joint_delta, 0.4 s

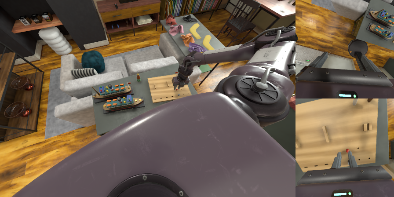R joints 79 81 -120 99 -49 -7 -49, 340 -451 60, 1 0 -100, -44 -90 0, 22. L joints 11 139 3 117 -78 50 120, 348 382 500, 0 0 -100, 0 -100 0, 110. Torso joints 870. Base. Head -31 65. Camera 106 -33 741, 36 -22 -90, -52 -85 0

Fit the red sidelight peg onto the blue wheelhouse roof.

R490502497481515510482500 B500500500
